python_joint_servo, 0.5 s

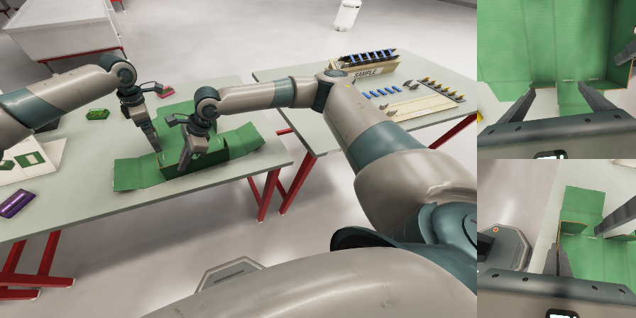R joints 81 27 -89 112 86 -60 -11, 522 56 57, -2 50 -87, 100 7 2, 3. L joints 86 27 -86 84 86 -92 -22, 678 135 70, 0 0 -100, -98 -18 0, 110. Torso joints 655. Base. Camera 127 -24 553, 58 -19 -79, -32 -95 0
right.servo_j([1.415, 0.473, -1.559, 1.954, 1.495, -1.050, -0.190])
right.gripper.move(0.003)
left.servo_j([1.499, 0.465, -1.504, 1.474, 1.504, -1.599, -0.386])
left.gripper.move(0.110)
torso.move(0.655)
base.move(0.000, 0.000, 0.000)

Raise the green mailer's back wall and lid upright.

right.servo_j([1.415, 0.471, -1.559, 1.958, 1.501, -1.055, -0.183])
right.gripper.move(0.001)
left.servo_j([1.481, 0.436, -1.509, 1.364, 1.480, -1.574, -0.564])
left.gripper.move(0.112)
base.move(0.000, 0.000, -0.001)
